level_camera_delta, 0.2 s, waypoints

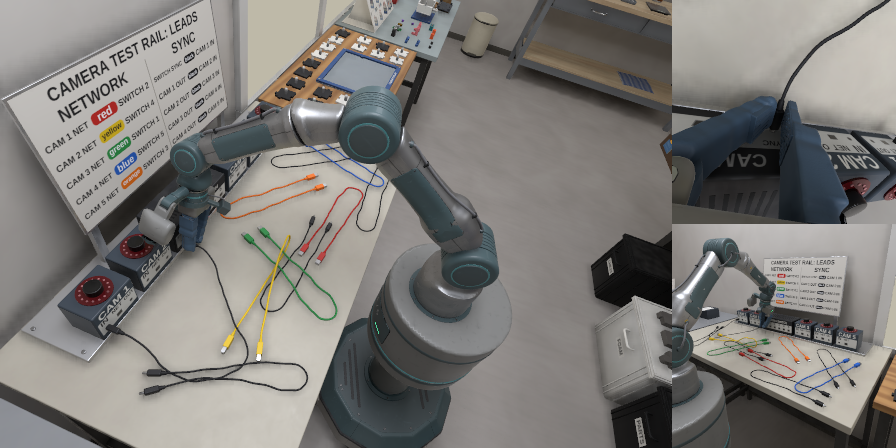R -225 795 580, -9 97 -22, -32 -24 -92, 11. Base. Camera 842, 13 74 66, 99 -17 0

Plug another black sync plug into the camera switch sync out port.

R492500502500500501490 B500500500
